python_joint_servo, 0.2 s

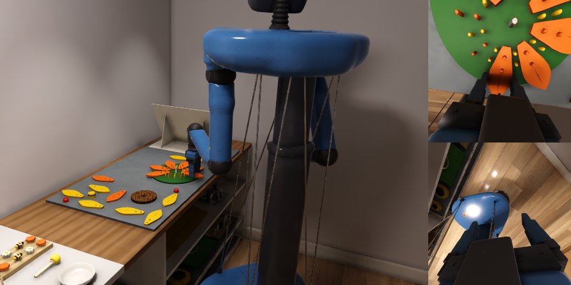R joints 0 -32 128 0 -96 0, 240 -215 768, 0 0 -100, 0 -100 0, 94. L joints -2 -10 117 0 -106 45, 366 205 788, 0 0 -100, 69 -73 0, 51. Torso joints 657. Base. Camera -1228 828 1527, 86 -39 -32, -40 -91 4
right.servo_j([-0.005, -0.557, 2.237, 0.000, -1.679, 0.004])
right.gripper.move(0.094)
left.servo_j([-0.036, -0.181, 2.036, 0.001, -1.858, 0.793])
left.gripper.move(0.051)
torso.move(0.657)
base.move(0.000, 0.000, 0.000)

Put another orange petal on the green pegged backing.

left.servo_j([-0.037, -0.185, 2.033, 0.001, -1.850, 0.794])
left.gripper.move(0.041)
